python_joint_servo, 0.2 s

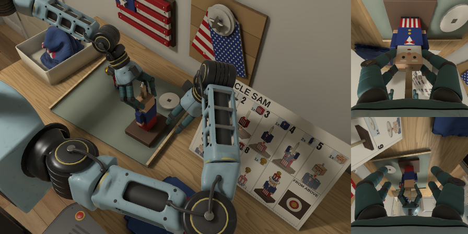R joints 79 86 -69 117 -69 85 42, 401 -298 240, 6 36 -93, -99 17 0, 85, tips 19 -51 131, 19 50 131, -19 51 131, -19 -50 131. L joints 109 10 -117 93 -54 37 61, 431 -123 170, -3 -53 -85, 100 -4 -1, 44, tips 19 29 131, 19 -31 131, -19 -31 131, -19 30 131. Torso joints 701. Base. Camera -70 -560 935, 51 32 -80, 53 -85 -1
right.servo_j([1.384, 1.508, -1.196, 2.049, -1.212, 1.490, 0.725])
right.gripper.move(0.085)
right.move_thumb(0.019, -0.051, 0.131)
right.move_index(0.019, 0.050, 0.131)
right.move_middle(-0.019, 0.051, 0.131)
right.move_ring(-0.019, -0.050, 0.131)
left.servo_j([1.905, 0.181, -2.040, 1.624, -0.949, 0.650, 1.073])
left.gripper.move(0.044)
left.move_thumb(0.019, 0.029, 0.131)
left.move_index(0.019, -0.031, 0.131)
left.move_middle(-0.019, -0.031, 0.131)
left.move_ring(-0.019, 0.030, 0.131)
torso.move(0.701)
base.move(0.000, 0.000, 0.000)

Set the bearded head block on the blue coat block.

right.gripper.move(0.088)
right.move_thumb(0.019, -0.052, 0.131)
right.move_index(0.019, 0.052, 0.131)
right.move_middle(-0.019, 0.052, 0.131)
right.move_ring(-0.019, -0.052, 0.131)
left.servo_j([1.904, 0.180, -2.041, 1.623, -0.950, 0.650, 1.073])
left.gripper.move(0.052)
left.move_thumb(0.019, 0.036, 0.131)
left.move_index(0.019, -0.037, 0.131)
left.move_middle(-0.019, -0.037, 0.131)
left.move_ring(-0.019, 0.036, 0.131)
